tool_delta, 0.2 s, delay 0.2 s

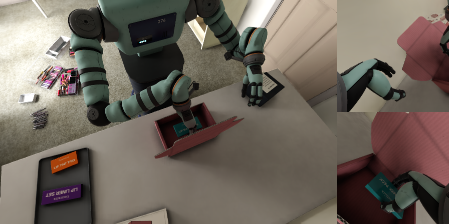R 79 592 196, 0 100 -1, 38 -1 -92, 46, tips 13 10 104, 18 69 105, 3 69 105. L 280 473 260, 1 84 -54, -1 54 84, 48, tips 13 -9 104, 18 -70 106, 3 -70 105. Base. Camera 1473, 0 91 40, 100 0 0

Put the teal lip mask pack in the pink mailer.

R503500555500501500486t501514498i500491499m500494499 L501500500500500500501t500500500i500500500m500501500
